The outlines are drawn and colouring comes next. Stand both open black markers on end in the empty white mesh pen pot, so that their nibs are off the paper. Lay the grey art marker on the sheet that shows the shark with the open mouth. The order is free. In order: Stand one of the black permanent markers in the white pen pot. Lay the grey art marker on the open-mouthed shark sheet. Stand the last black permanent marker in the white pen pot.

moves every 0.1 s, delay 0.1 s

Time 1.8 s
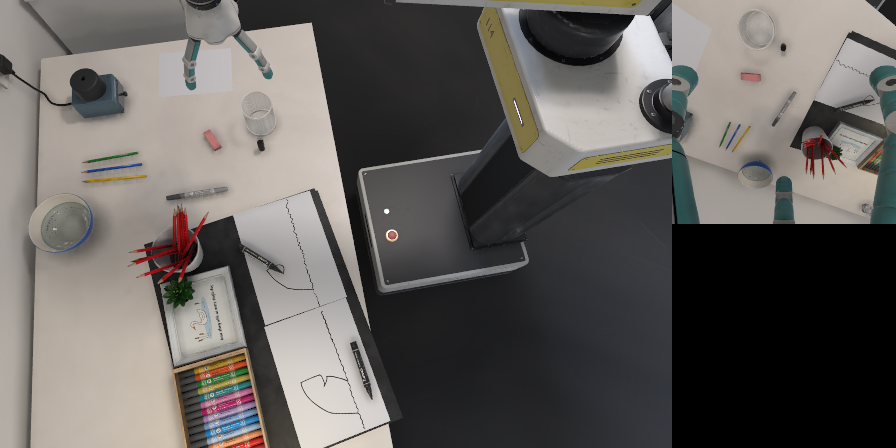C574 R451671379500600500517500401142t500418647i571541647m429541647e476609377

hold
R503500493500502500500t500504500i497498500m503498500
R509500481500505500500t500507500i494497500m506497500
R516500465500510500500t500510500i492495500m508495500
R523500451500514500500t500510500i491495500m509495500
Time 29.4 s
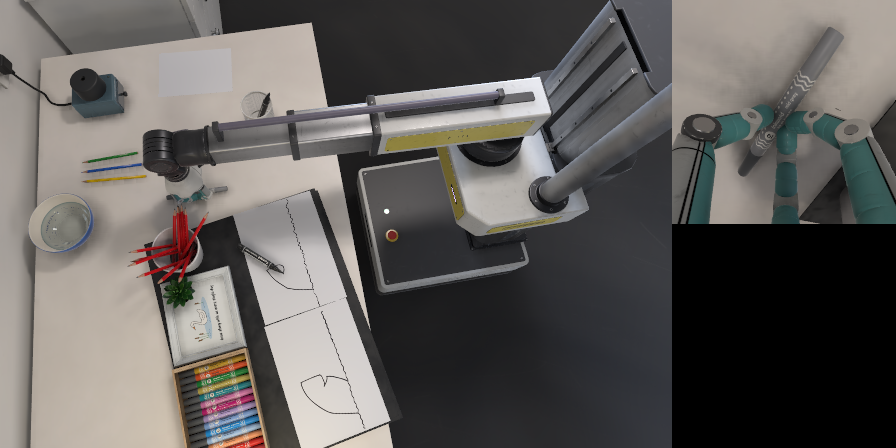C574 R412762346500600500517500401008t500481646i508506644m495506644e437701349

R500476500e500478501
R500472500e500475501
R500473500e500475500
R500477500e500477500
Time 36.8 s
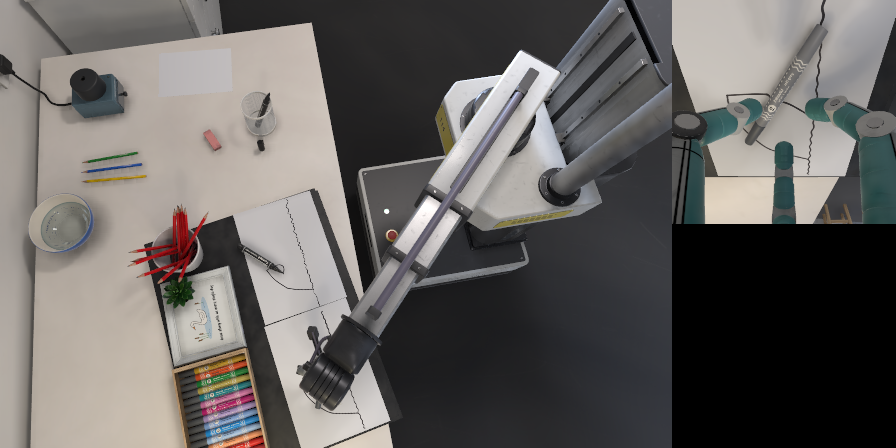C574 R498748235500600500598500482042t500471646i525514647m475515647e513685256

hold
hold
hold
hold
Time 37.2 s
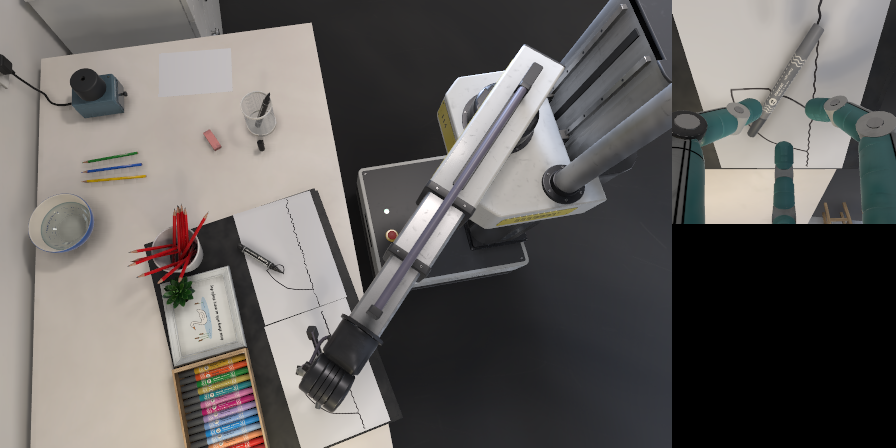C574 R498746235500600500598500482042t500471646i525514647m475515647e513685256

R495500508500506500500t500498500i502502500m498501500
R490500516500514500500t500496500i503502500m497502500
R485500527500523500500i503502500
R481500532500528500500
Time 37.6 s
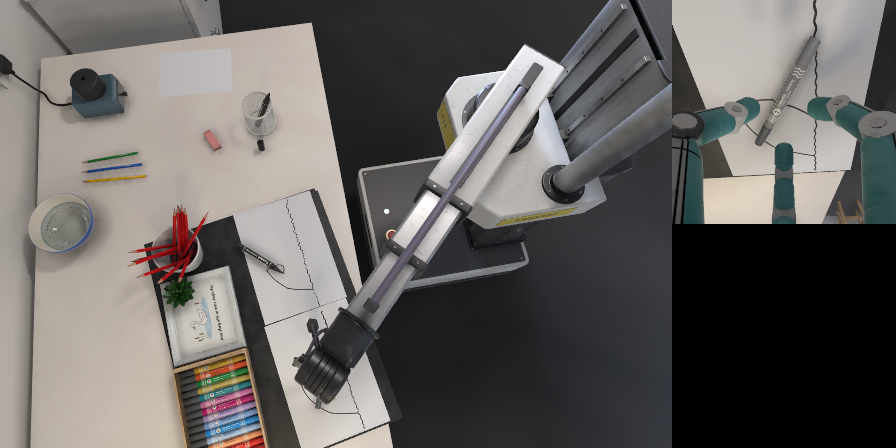C574 R495746241500600500594500465048t500467646i528516647m472516647e511685261

R479500536500531500500
R478500537500532500500
R478500537501532500500
R478500537501533500500
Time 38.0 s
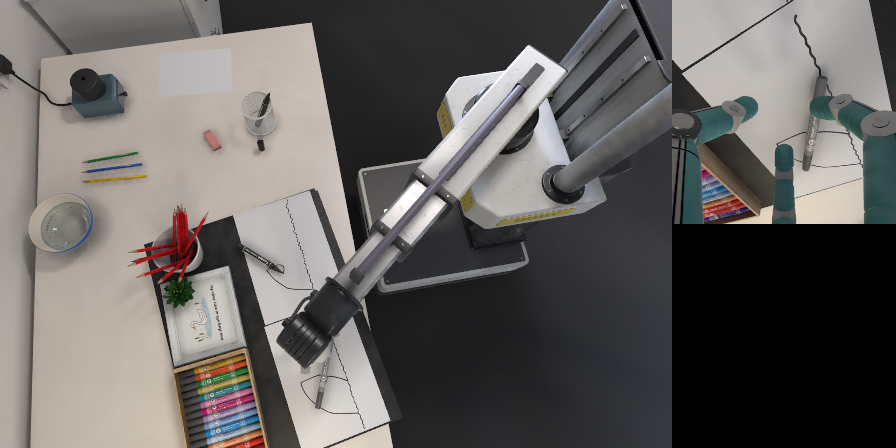C574 R488746254500600499574500433050t500467646i528516647m472517647e506685271

R478500536500533500500
R478500536500533500500
R478500536500532500500
R478500536501532500500
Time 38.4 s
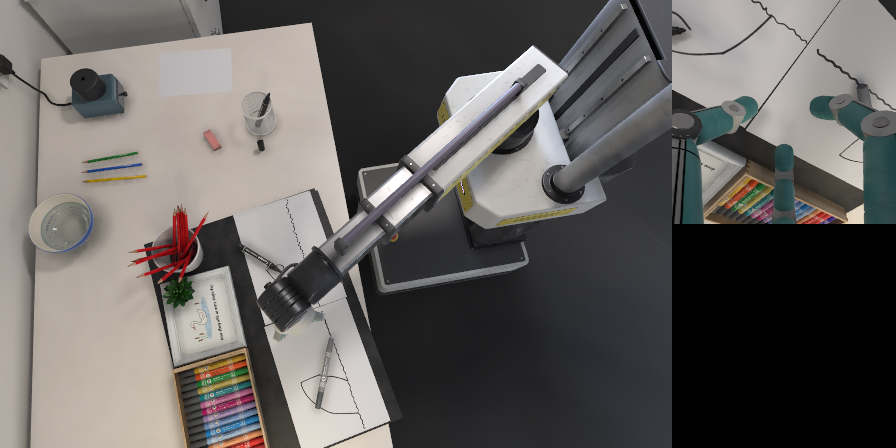C574 R479746268500600500537500407050t500467646i529516647m472517647e499685283

R479500536500532500500
R479500536500532500500
R479500536500532500500
R479500535501532500500
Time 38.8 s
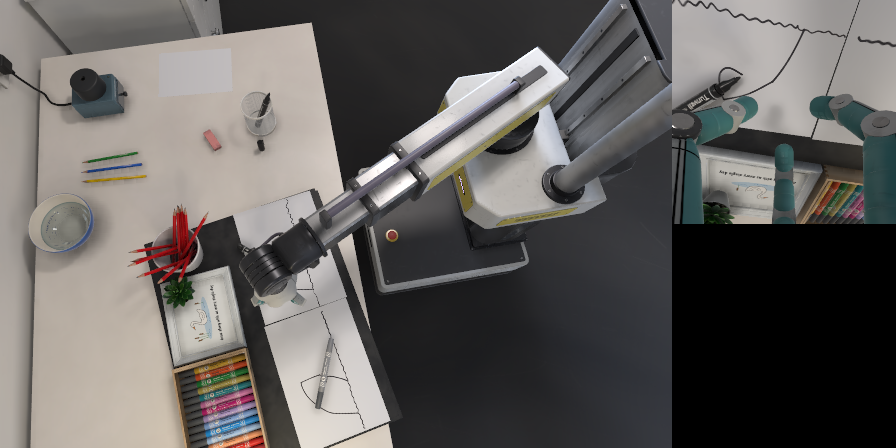C574 R470746285500600499488499401050t500467646i529516647m472517647e490685299

R481500532501529500500
R483500528501525500500
R487500522500520501500
R491500515500514501500
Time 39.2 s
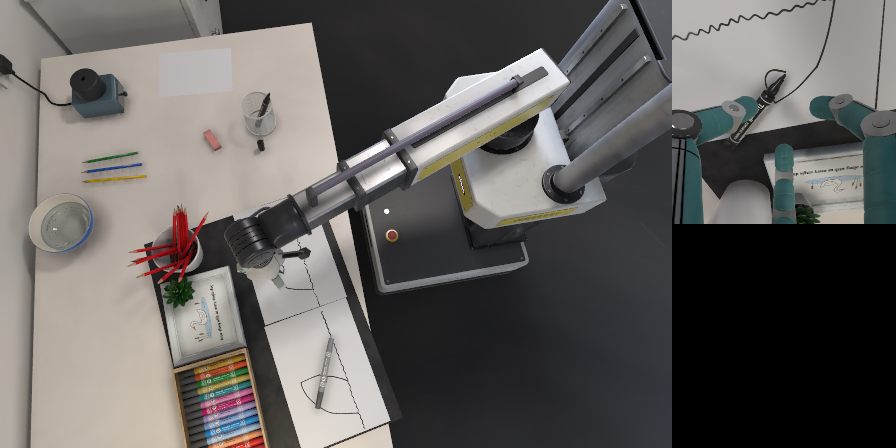C574 R463746295501600500456500410050t500467646i529516647m472517647e486685307

R495500508500507500500
hold
hold
hold
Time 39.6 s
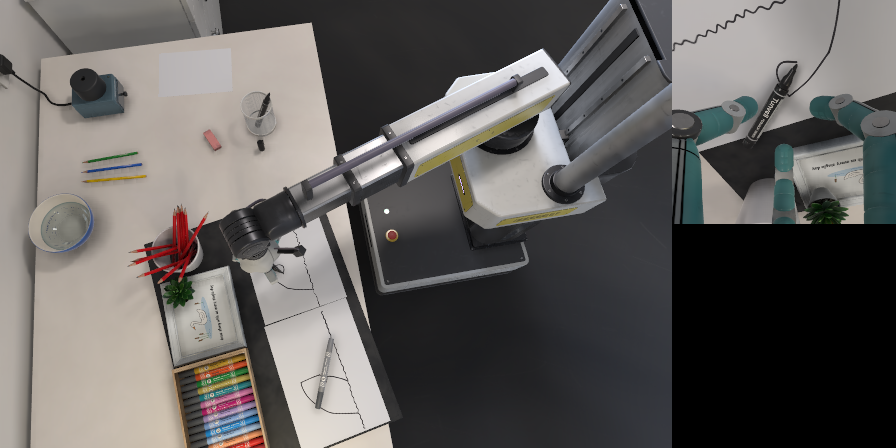C574 R461746298500600500448500415050t500467646i529516647m472517647e483685310

hold
R500505500e501505500
R500513500e501513500
R500522500e501520500
R500528500e501524500
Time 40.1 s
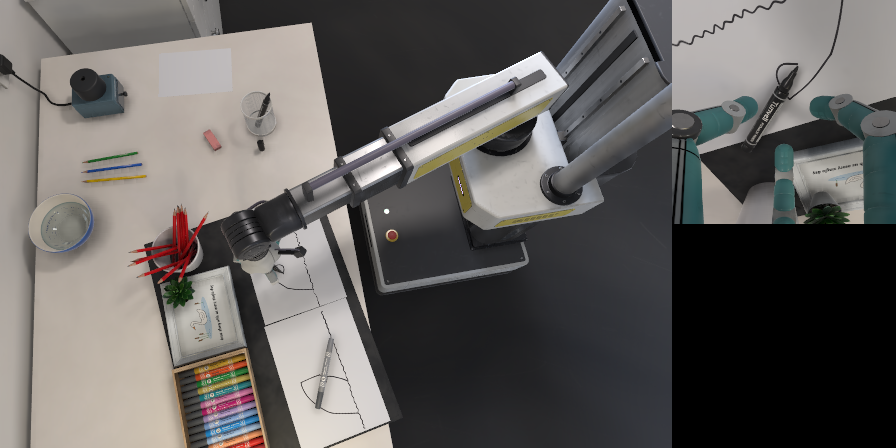C574 R461750298500600500448500415050t500467646i529516647m472517647e483687310

R500529500e501525500
R500527500e501524500
R500522500e501522500
R500513500e501513500
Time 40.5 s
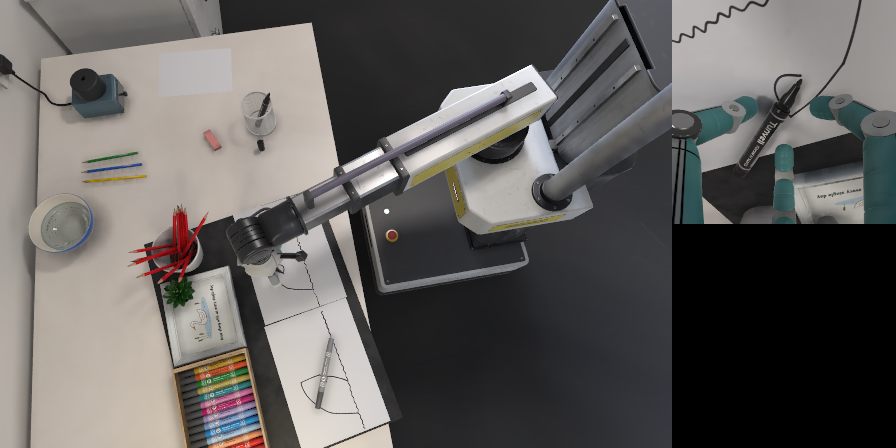C574 R461760298500600500448500415050t500467646i529516647m472517647e484697310

hold
hold
hold
hold
Rt500501500i499499500m502499500
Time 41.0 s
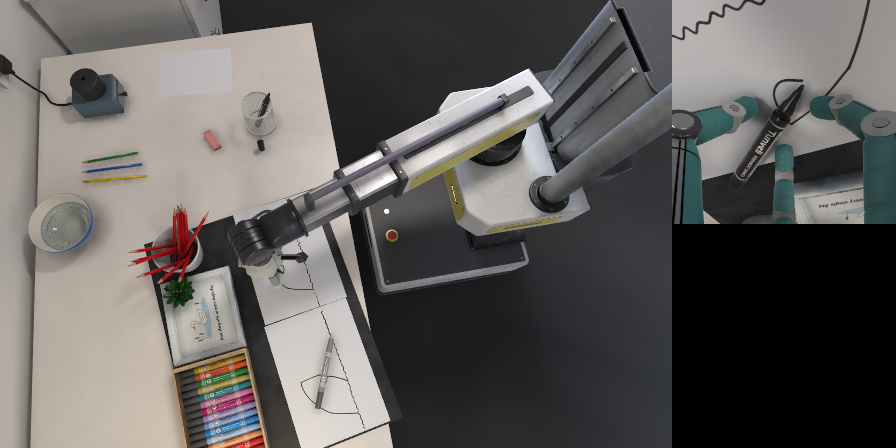C574 R461762298500600500448500414050t500467646i529516647m472517647e484700310

Rt500504500i496498500m505497500
hold
Rt500504500i496498500m505497500
Rt500504500i496497500m505497500
Rt500504500i496497500m505497500
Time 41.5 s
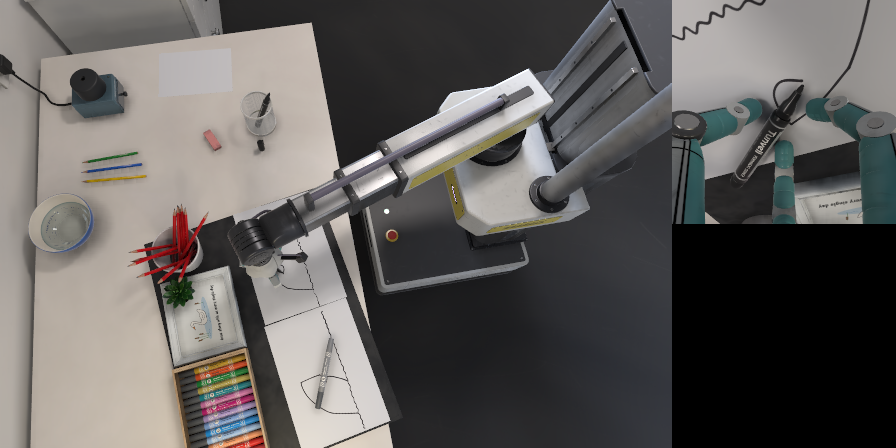C574 R461762298500600500448500414041t500471646i525514647m477514647e484700310

Rt500504500i496497500m505497500
Rt500504500i495498500m505497500
Rt500504500i495498500m505497500
Rt500504500i495498500m505497500
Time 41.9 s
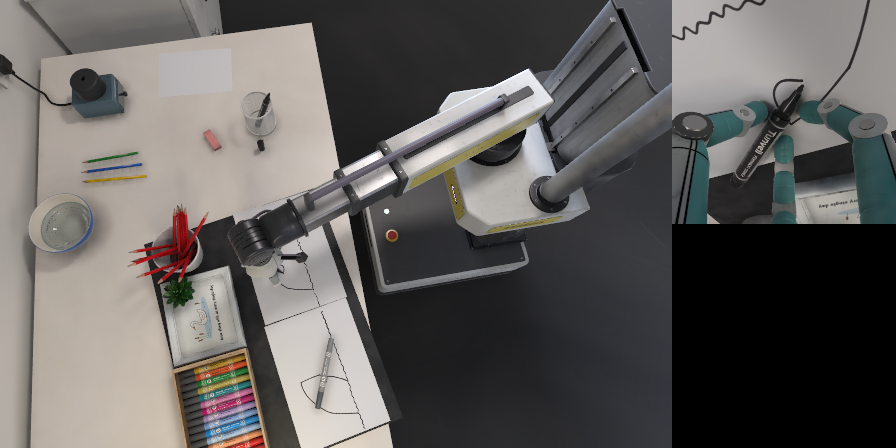C574 R461762298500600500448500415027t500477646i519511647m483510647e483700310

Rt500504501i495497500m505497500
Rt500499500i495497500m501499499
Ri495497500
Ri495497499
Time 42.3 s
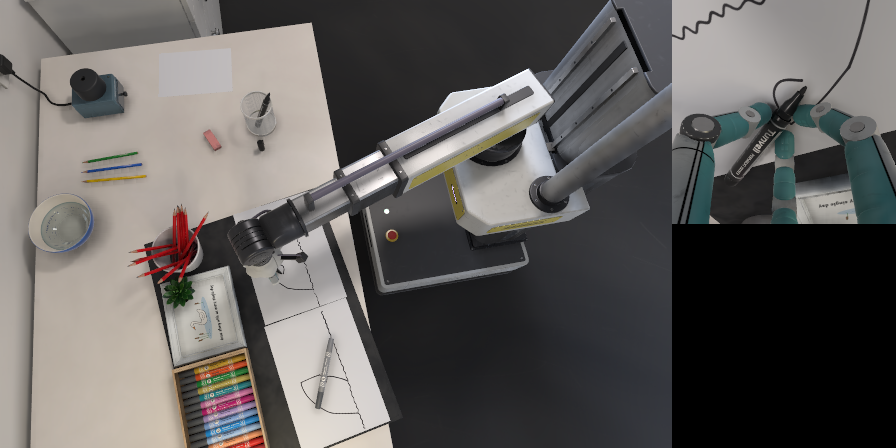C574 R461762298500600500448500414020t500479647i514509647m486509647e483700310

Ri495497500
Ri495497500
Ri495497500
Ri494496499
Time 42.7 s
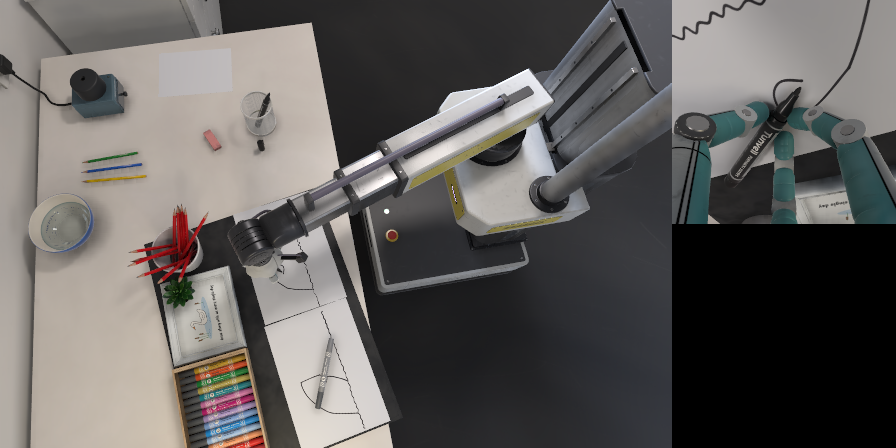C574 R461762298500600500448500415017t500477647i509506647m486508646e483700310

Ri494496499
Ri498498499
Rt500506498i494496496m505497498
Rt500510497i490493493m510494495
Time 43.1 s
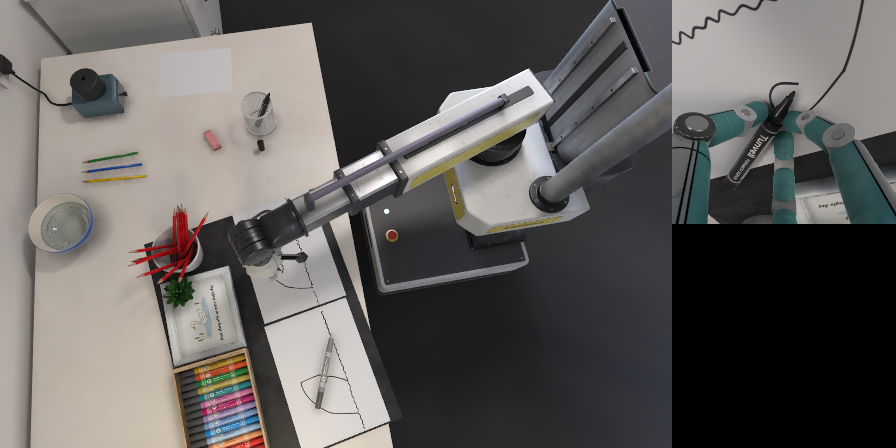C574 R461762298500600500448500414015t500476647i505504648m486508646e484700310

Rt500513495i487491490m513492493
hold
hold
R500498500
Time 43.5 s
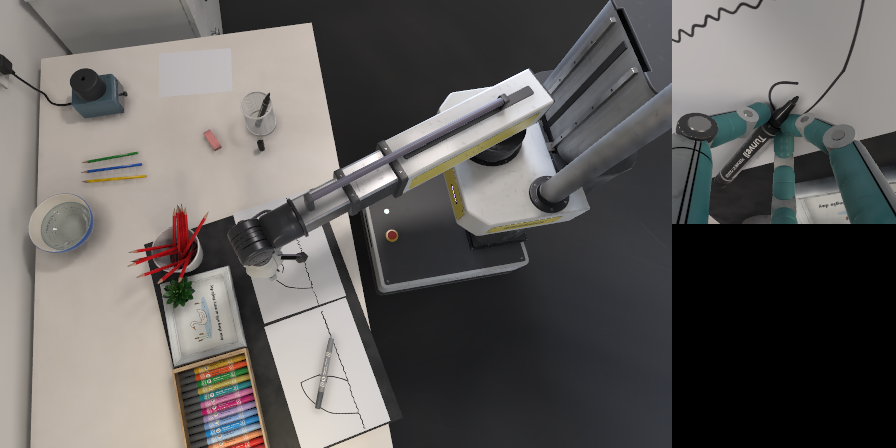C574 R461762298500600500448500414009t500478646i502504646m490505645e483700310

R500493500e501493500
R500484500e501485500
R500476500e501478500
R500469500t500510496i491492494m508496496e501475500
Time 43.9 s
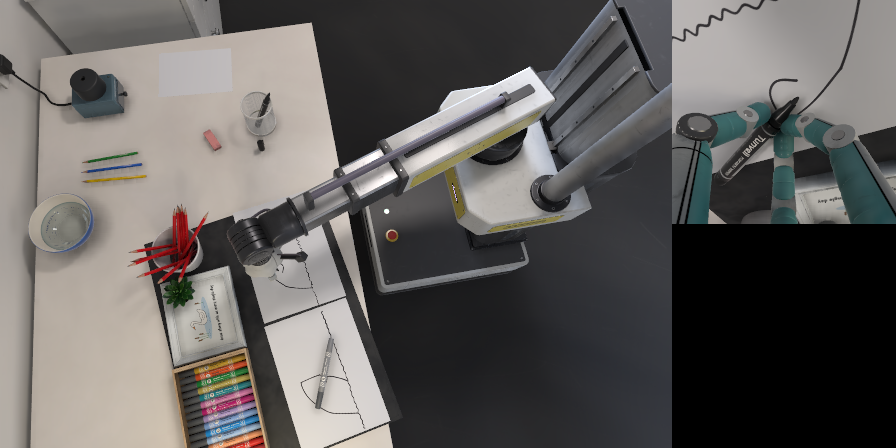C574 R461759298500600500448500415009t500478646i502504645m490505645e483698310

R500469500t500508497i493493495m506497497e501476500
R500470500e501476500
R500469500e501476500
R500471500e501476500
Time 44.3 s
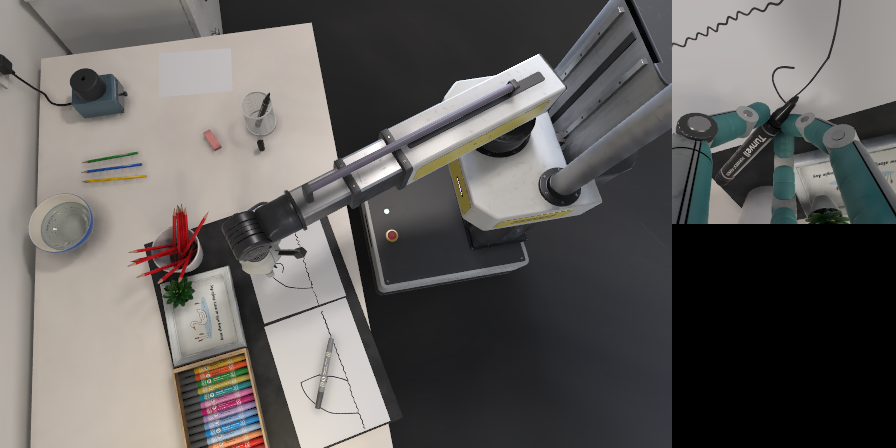C574 R461749298500600500448500415009t500478647i502504646m490506645e483687310

R500477500e501477500
hold
hold
hold
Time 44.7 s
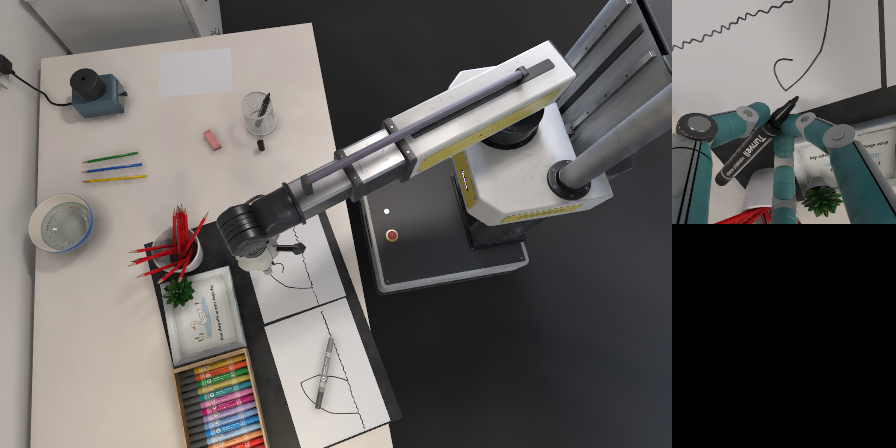C574 R461740298500600500448500415010t500478647i502504646m490506645e483679310

hold
hold
R504499501495503499500
R508498502488507498500
